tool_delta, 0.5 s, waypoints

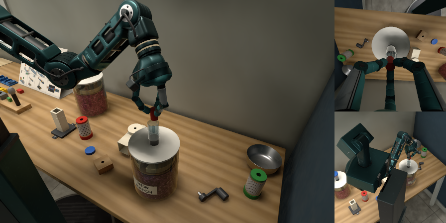R -38 334 479, 0 100 1, -57 -1 82, 17, tips 0 -16 152, 14 8 152, -16 9 151. Base. Camera 671, 0 58 81, 100 0 0

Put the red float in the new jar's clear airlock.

R503502510500500500485t500508496i489494494m509495496 B500500500
